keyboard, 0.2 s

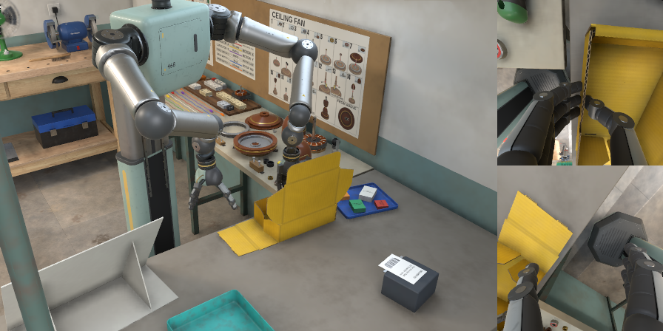R -126 935 1418, 9 100 -3, -95 10 29, 126, tips 0 -76 145, 23 74 146, 0 74 146, -23 74 147. L 143 973 1544, -3 100 -2, 51 0 -86, 0, tips 0 11 144, 23 -4 146, 0 -4 146, -23 -4 146. Base. Camera 1834, 0 48 87, 100 0 0

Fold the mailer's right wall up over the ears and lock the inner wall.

R> a42 f18 s12 k1 q2 l5 L> d2 r4 w1 k1 j2 middle 0 -1 0
